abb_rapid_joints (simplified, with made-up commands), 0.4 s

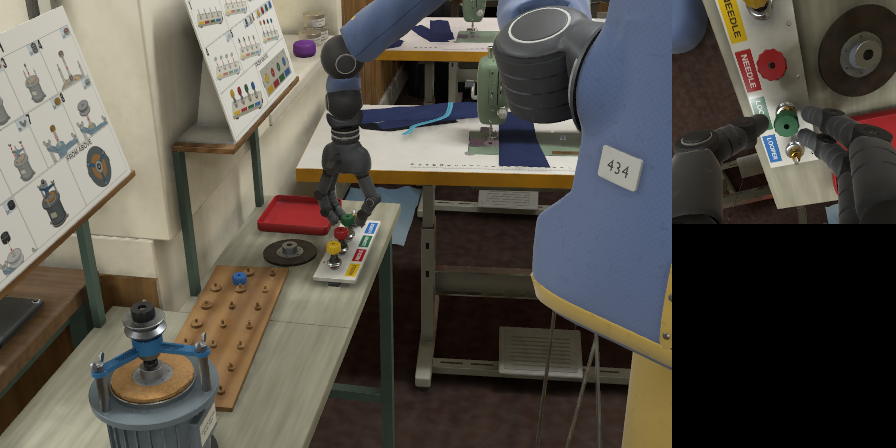R joints 68 139 -112 110 -50 4 128, -60 -858 79, 0 0 -100, 36 -93 0, 35, tips 0 -29 176, 15 29 178, -15 28 179. Torso joints 745. Base. Camera 1062 539 936, -55 -71 -44, -78 63 -4
MoveAbsJ [67.7,138.8,-111.7,109.9,-50.4,3.9,127.9], v10, fine, tool0;
g_MoveTo 34.5;
Set_thumb [0.0,-28.9,176.5];
Set_index [15.2,28.9,178.0];
Set_middle [-15.2,27.5,178.5];
Set_torso [745.4];
Set_base [0.0,0.0,0.0];

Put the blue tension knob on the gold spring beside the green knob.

MoveAbsJ [66.8,139.4,-110.5,110.4,-50.9,4.5,128.0], v30, fine, tool0;
g_MoveTo 34.0;
Set_thumb [0.0,-29.4,176.4];
Set_index [15.2,28.0,178.3];
Set_middle [-15.2,27.3,178.5];
Set_base [0.1,0.0,0.0];
